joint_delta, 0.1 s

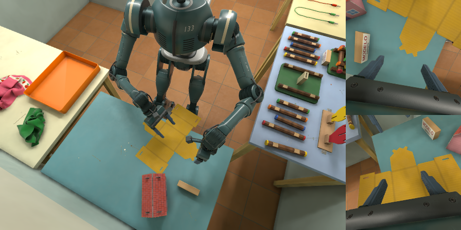R joints 42 17 -49 99 -125 67 -13, 494 54 108, 27 66 -70, 93 -37 1, 81. L joints 63 36 -53 76 -112 96 -68, 570 242 120, 9 -13 -99, -98 15 -11, 90. Torso joints 372. Base. Camera 765 184 945, -39 -14 -91, -27 96 -3

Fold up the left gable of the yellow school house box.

R497492485469500490477500 L492464464469460504435500 B500500500
